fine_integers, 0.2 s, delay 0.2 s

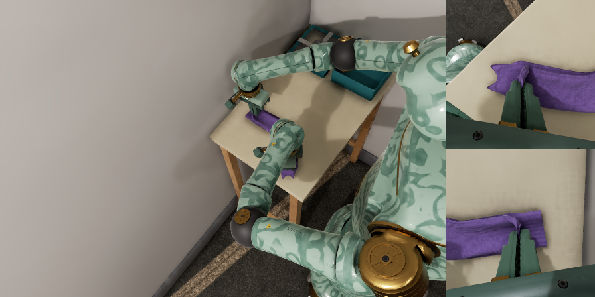R 555 -168 37, -7 1 -100, 99 -14 -7, 3. L 377 -35 35, 2 -5 -100, 41 -91 5, 3. Base. Camera 178 423 1161, 33 -33 -89, -87 -47 -15
55515,-16792,3687,-23380,-20234,696,251,37745,-3549,3504,30207,6494,72,345,0,0,0

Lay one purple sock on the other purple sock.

55894,-16568,2482,-23409,-20278,608,0,37905,-3143,2298,30194,6503,110,458,6,15,2
